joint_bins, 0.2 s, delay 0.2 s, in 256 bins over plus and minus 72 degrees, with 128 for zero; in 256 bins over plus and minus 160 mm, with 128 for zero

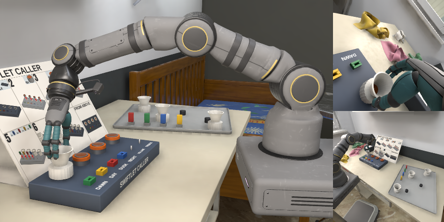R joints -4 58 -13 52 50 76 -104, 599 88 109, 1 0 -100, 7 100 0, 59, tips 13 4 104, 20 75 106, 5 74 105. Torso joints 531. Base. Camera 315 853 395, 5 -97 -24, -100 -6 1

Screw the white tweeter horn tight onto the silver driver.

128 129 128 127 128 129 128 174 129 128 128 128 126 128 128 131 128 128 128 128 128
